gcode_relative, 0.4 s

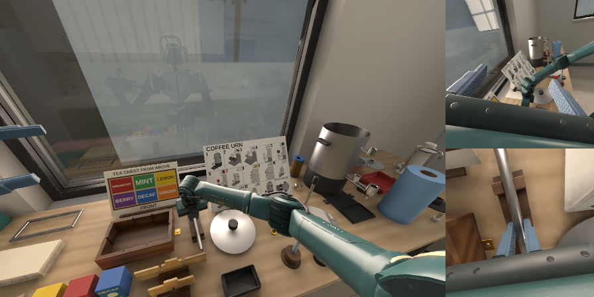R 532 -4 24, 18 1 -98, 10 -100 0, 16. L 421 252 449, 33 -94 -7, -89 -28 -37, 110. Base. Camera 117 -23 590, 84 -22 -50, -25 -97 0

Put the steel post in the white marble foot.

T1 G91 G1 X0.0 Y0.0 Z7.9 A0.0 B0.0 C0.0 S0.0
